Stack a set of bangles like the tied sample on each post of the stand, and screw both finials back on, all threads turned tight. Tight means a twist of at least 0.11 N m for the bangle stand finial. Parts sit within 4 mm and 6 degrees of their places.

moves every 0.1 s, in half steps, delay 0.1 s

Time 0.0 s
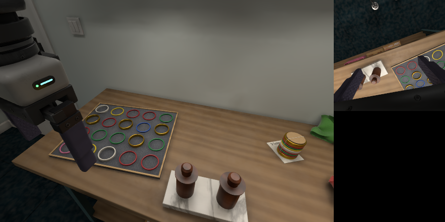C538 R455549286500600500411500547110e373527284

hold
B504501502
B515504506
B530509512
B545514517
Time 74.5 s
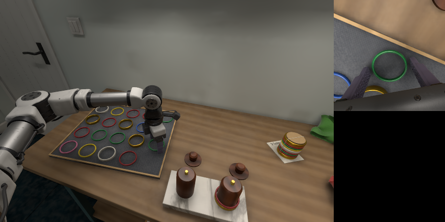C538 R482636363500600500538500407079e393578354

R500500500500500500482
hold
hold
hold
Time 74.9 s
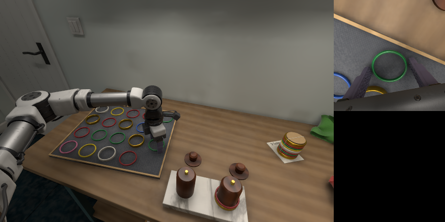C538 R482636363500600500538500407069e393578354

hold
hold
R500500500500500500492
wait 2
R503474496
R511446490
R531424467
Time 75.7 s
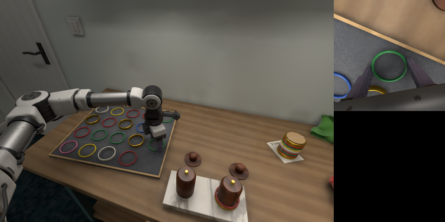C538 R483632363500600500538500407068e393575354

R553420444
R569424427
R576428419
R581432415
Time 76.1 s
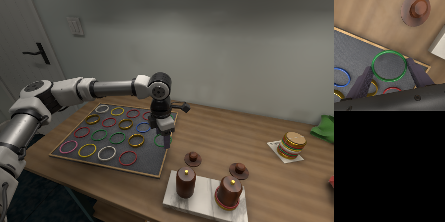C538 R491619353500600500538500407068e402568355

R585436413e596464496
R586450410e602474491
R588466407
R591484403
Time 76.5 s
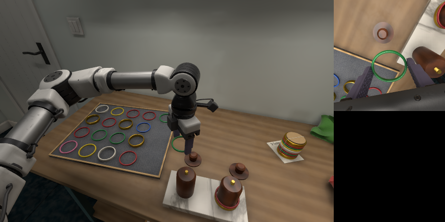C538 R510606334500600500538500407068e427560354

R593492402
R592498405
R586500410
R567500428
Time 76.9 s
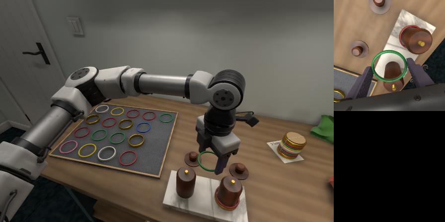C538 R528604314499600500538500407068e449557347

R548500448
R525500473
hold
R502500499
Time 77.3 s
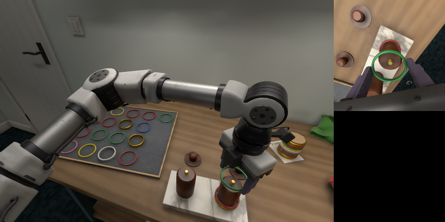C538 R537604305499600500538500407068e456556343

hold
hold
R500528500
R499558503
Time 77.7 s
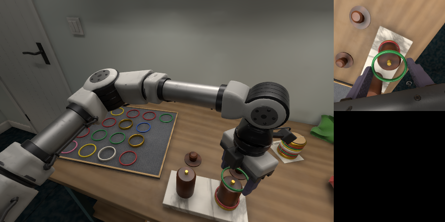C538 R537604305500600500538500407068e456556343

R499586503
R500590500e500548509
R500578500e502548508
R500558500500502500511e500532504
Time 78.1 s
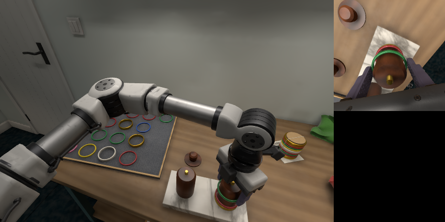C538 R537621305500600500538500407068e456563344

R500532500e499516503
hold
hold
hold
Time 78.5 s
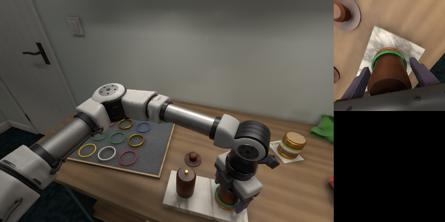C538 R537626305500600500537500407079e456568345

hold
R500472500
R500442500
R500414500
R495408503500498500500
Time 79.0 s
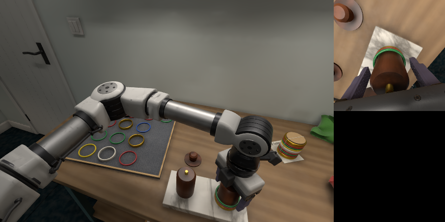C538 R537621305500600500537500407079e456565344

R466420516500496500500
R431444536500494500500
R399472553500492500500
R385492560500492500500
